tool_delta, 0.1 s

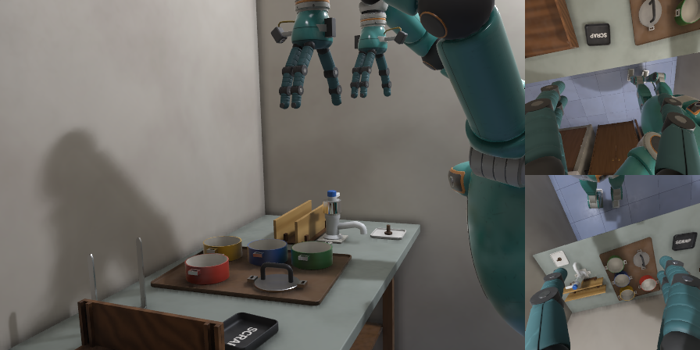R 265 -7 1231, 0 100 0, -62 0 -78, 126, tips 0 -75 146, 12 74 147, -12 74 147. L 92 4 908, 0 100 0, 62 0 78, 126, tips 0 75 145, 12 -74 147, -12 -74 147. Base. Camera 454, -1 15 99, 100 4 0

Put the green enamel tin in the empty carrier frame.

R501501499500500500500 L499499500500500500500 B503531535
